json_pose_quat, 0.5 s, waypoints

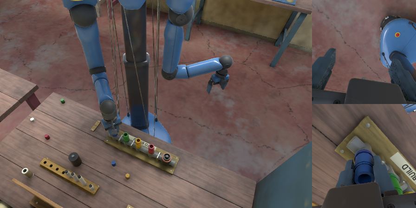R 355 -138 91, 0 0 -100, -44 90 0, 32. L 106 500 142, 0 0 -100, 26 -97 0, 94. Base. Camera 981 23 1135, -61 7 -79, 7 100 3
{"right": {"position": [0.355, -0.138, 0.091], "rotation": [0.001, -0.227, 0.974, 0.001], "gripper": 0.032}, "left": {"position": [0.106, 0.500, 0.142], "rotation": [0.001, -0.991, -0.132, -0.001], "gripper": 0.094}, "base": [0.000, 0.000, 0.000]}

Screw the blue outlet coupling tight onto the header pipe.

{"right": {"position": [0.354, -0.137, 0.092], "rotation": [0.001, -0.225, 0.974, 0.001], "gripper": 0.047}, "left": {"position": [0.105, 0.500, 0.142]}}
